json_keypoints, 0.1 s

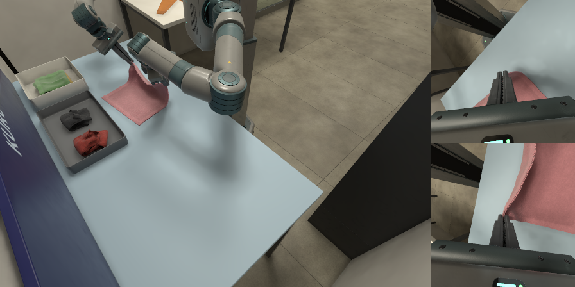R 452 -5 117, -43 -7 -90, 83 35 -42, 3. L 355 226 118, -30 -36 -88, 24 87 -43, 2. Base. Camera 546 1077 765, -28 -55 -79, -89 45 0
{"right": {"points": [503.7, 4.0, 224.9, 442.9, -8.6, 121.7, 461.8, -0.6, 112.1]}, "left": {"points": [391.1, 269.2, 224.4, 357.7, 236.2, 113.4, 352.3, 216.8, 123.1]}, "base": [0.0, 0.0, 0.000]}

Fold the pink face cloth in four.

{"right": {"points": [535.0, 18.4, 223.4, 475.1, 4.9, 119.7, 493.3, 12.9, 110.4]}, "left": {"points": [420.2, 281.8, 222.8, 386.4, 250.0, 111.6, 381.1, 230.5, 121.0]}}
